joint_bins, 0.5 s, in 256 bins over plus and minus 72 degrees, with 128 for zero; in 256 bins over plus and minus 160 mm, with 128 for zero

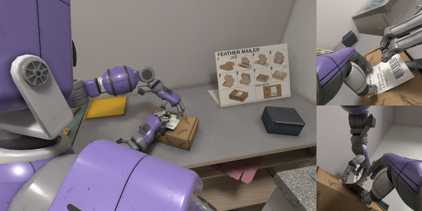R joints 61 12 -74 107 -70 -98 75, 517 -16 103, 82 -33 -47, 45 -14 88, 40, tips 16 19 121, 24 74 126, 6 74 125, -10 40 66. L joints 108 23 -77 70 99 -60 -40, 599 -15 81, 1 -5 -100, -18 98 -5, 37, tips 15 -21 124, 24 -72 125, 6 -72 125, -10 -41 66. Torso joints 333. Base. Camera 45 -249 558, 72 40 -57, 43 -90 -7

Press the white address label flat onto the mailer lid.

128 128 128 129 128 128 127 139 127 129 128 128 128 128 128 128 128 128 128 128 128 128 128 128 128 128 128 96 128 128 128 128 128 128 128 128 128 128 128 128 128 128 128 128
